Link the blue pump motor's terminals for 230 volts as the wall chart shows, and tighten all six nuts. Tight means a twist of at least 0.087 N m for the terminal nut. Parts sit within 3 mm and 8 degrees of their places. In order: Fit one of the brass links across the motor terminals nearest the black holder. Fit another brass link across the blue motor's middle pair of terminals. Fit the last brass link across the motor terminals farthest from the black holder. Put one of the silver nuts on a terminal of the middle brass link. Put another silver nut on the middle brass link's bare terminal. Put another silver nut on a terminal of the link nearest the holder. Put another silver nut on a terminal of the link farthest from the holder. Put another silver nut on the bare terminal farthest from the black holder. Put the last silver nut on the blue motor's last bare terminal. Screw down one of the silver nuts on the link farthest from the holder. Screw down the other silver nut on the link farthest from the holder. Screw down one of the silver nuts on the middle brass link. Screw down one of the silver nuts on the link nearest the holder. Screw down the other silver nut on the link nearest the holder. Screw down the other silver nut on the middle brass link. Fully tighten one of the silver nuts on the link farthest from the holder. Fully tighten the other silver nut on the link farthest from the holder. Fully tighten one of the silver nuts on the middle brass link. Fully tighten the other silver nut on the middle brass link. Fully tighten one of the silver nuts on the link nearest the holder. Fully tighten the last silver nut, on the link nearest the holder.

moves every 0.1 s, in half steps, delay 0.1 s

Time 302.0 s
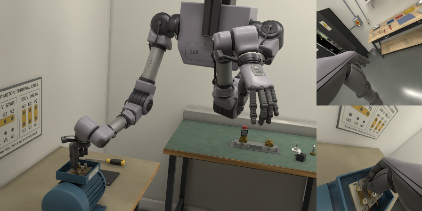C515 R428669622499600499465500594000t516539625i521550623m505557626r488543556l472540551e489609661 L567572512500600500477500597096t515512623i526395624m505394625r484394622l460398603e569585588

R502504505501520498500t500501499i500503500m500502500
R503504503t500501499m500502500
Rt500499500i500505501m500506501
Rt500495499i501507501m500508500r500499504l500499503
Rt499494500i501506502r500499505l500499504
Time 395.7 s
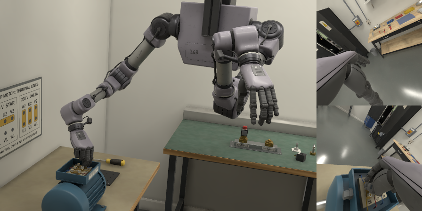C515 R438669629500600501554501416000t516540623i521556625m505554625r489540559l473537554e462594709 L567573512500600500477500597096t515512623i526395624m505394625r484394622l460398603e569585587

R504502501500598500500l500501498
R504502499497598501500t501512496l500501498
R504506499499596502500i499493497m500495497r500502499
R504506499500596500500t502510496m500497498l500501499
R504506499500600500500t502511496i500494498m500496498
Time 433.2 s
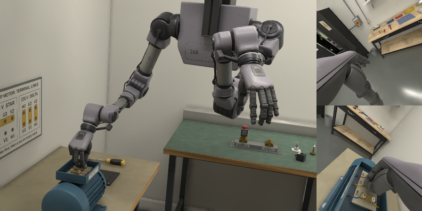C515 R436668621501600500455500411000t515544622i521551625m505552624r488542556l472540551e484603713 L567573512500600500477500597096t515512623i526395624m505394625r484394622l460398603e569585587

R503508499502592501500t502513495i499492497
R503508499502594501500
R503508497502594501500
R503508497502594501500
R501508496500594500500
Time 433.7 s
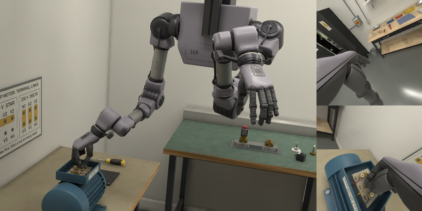C515 R436668620500600500403500476000t514544622i521550625m505553624r488542556l472540551e503612697 L567573512500600500477500597096t515512623i526395624m505394625r484394622l460398603e569585588

R501508496500596500500
R501508496501596498500
R499508496501594498500
R499508496500592500500
R499506496502588501500
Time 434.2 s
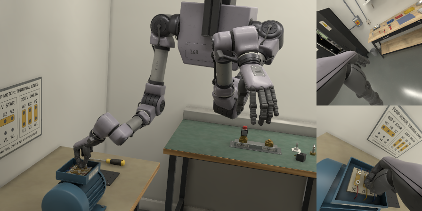C515 R436668620500600499419500559000t514544622i521550625m505553624r488542556l472540551e503613675 L567573512500600500477500597096t515512623i526395624m505394625r484394622l460398603e569585588

R499506497501584498500m500493496
R499506497501568498500t503507497i500497498m500497498r500500502l500500502
R499506497500554500500t502497500i500505500m500503500r500498506l501498505
R499506497500538500500t501489502i501510501m500507501r500497507l500498505
R500506500500522500500t501487503i501510501m500507501r500498508l500499505
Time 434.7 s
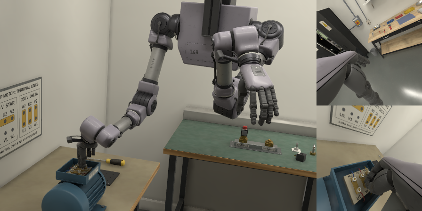C515 R435668620500600499471500596000t514544622i521552624m505555624r488541560l473539554e494609660 L568573512500600500477500597096t515512623i526395624m505394625r484394622l460398603e569585588

R502504501501512498500t501485503i501509501m500506501l500499504
R502502501503504499500t501490502i500503500m500502500
Rt500498500
Rt500502500i500499500l500500501
Rt500503500
R502494501500494500500
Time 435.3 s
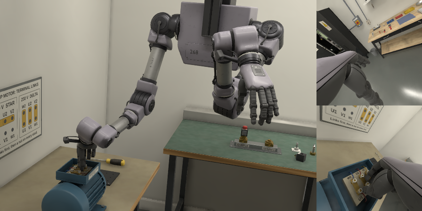C515 R435669620500600500478500598016t515531625i522562625m505561625r489540566l473537559e491608658 L568573512500600500477500597096t515512623i526395624m505394625r484394622l460398603e569585587

R502490501500486500500
R504490501500476500500
R503488499500464500500
R503492499500448500500
R503498499498432499500
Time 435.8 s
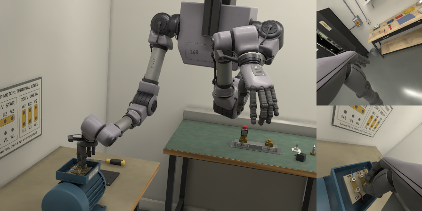C515 R436666620500600500461500592014t515533625i522561625m505561625r489540566l473537560e495610661 L567573512500600500477500597096t515512623i526395624m505394625r484394622l460398603e569585587

R504502501498414499500
R503500503499404502500
R503500503499398502500
R501500503500396500500
R499500504500396500500
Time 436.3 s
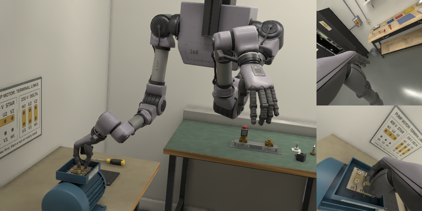C515 R437666620500600500407500536013t515533625i522561625m505561625r489540566l473537560e505613680 L568573512500600500477500597096t515512623i526395624m505394625r484394622l460398603e569585587

R499500502498398499500
R499500502496398499500
R499500502496396499500
R497500503498394499500
R497500503498398499500
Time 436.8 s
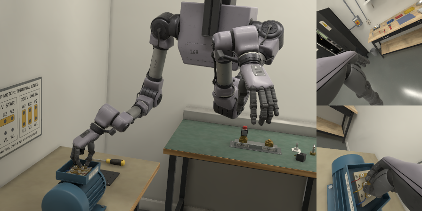C515 R437666621500600501418501443013t515533625i522561625m505561625r489540566l473537560e499610704 L568573512500600500477500597096t515512623i526395624m505394625r484394622l460398603e569585587

R497498501498398499500
R497498501499398497500
R496498501499398497500
R496498499499396497500
R496498499499396496500
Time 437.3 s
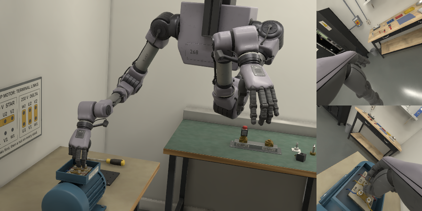C515 R436666622498600501500501400013t515533625i522561625m505561625r489540566l473537560e473598714 L567573512500600500477500597096t515512623i526395624m505394625r484394622l460398603e569585587

R497498497499396496500
R497496497501396496500
R499498496501396496500
R501498496501406496500
R503500499501422498500
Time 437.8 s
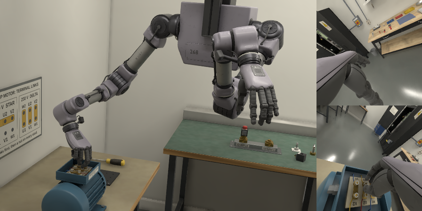C515 R435666621499600500582501443013t515533625i522561625m505561625r489540566l473537560e461598694 L567573512500600500477500597096t515512623i526395624m505394625r484394622l460398603e569585588

R502504501503438499500
R501506498503454499500
R501508498503470499500
R502510501503480499500t500503500i500498500m500499500
R502508501t500506500i500495500m500495500
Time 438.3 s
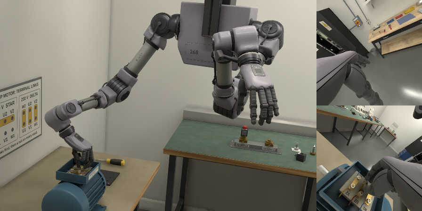C515 R436668621500600499600500492013t515533625i522561625m505561625r489540566l473537560e464600676 L567573512500600500477500597096t515512623i526395624m505394625r484394622l460398603e569585588

R500506500500496500500i499495500
Rt500506500i499494500m500495500
Rt500500499i499494500m500495500
R500500500500502500500t500506498i500497499m500498499
R500500500500504500500t501513495i500494497m500496497r500500498l500500498
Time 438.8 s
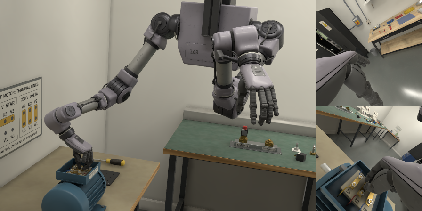C515 R436669621500600500600500497004t515537625i521556626m505556626r489540566l473537560e464600674 L567573512500600500477500597096t515512623i526395624m505394625r484394622l460398603e569585587

R500500500500510500500t502521492i499492496m500494496r500500497
R500500500500518500500t503522492i499491496m500492496l500500497
R502500501500534500500t503520492r500500497
R501500503500550500500i499490496m500492496r500500497l500500498
R503502503500566500500i499490496l500500498
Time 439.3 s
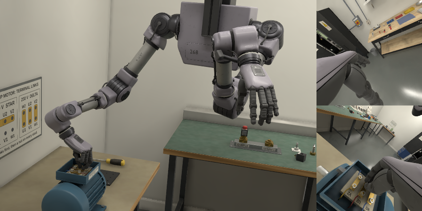C515 R435669621500600500598500481000t515540624i521555625m505555625r489540563l473537557e463600679 L567573512500600500477500597096t515512623i526395624m505394625r484394622l460398603e569585587

R503502503500580500500t502517493i499491496r500500497l500500498
R503504503500588500500t501512495i499493497m500495497l500500498
R503506503498592499500t501506498i500496498m500496498r500501498l500501498
R504506501498594499500
R504506501500594500500t502508497i500495498m500495497r500502499
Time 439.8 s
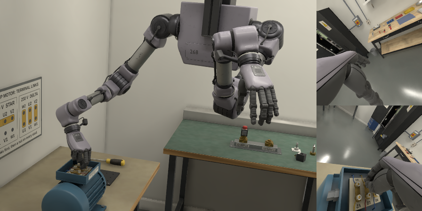C515 R436668621500600500560500420000t515546622i521553624m505555624r489540559l473538554e464597702 L567573512500600500477500597096t515512623i526395624m505394625r484394622l460398603e569585587

R504506499500594500500
R504506499500594500500t502510496i499494498m500494497r500501499l500501499
R503506499500592500500t502511496i499493498m500493497
R503506499500592500500t502512495r500501499l500501499
R503506499499594502500
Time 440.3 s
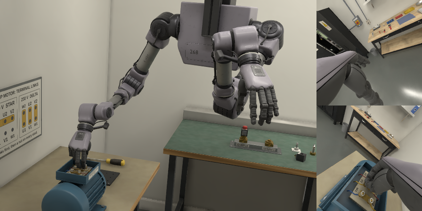C515 R436668621501600500476500403000t515546622i521553624m505555624r488542557l473539552e480602713 L567573512500600500477500597096t515512623i526395624m505394625r484394622l460398603e569585587

R503506499501596503500
R501506496502596501500
R501506498500594500500t503513494i499493497m500492496r500500499l500501499
R501506498500596500500
R499506497502594501500
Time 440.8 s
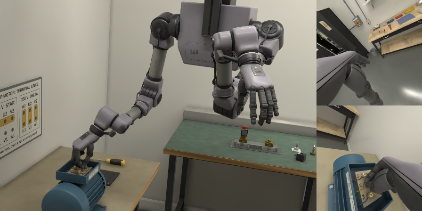C515 R437668620500600499410500457000t514546622i521552625m505555625r488543557l472540552e502611701 L567573512500600500477500597096t515512623i526395624m505394625r484394622l460398603e569585588

R499506497502594501500
R499506497502596501500
R499506497501594498500
R498506499501594498500
R498506499502590501500
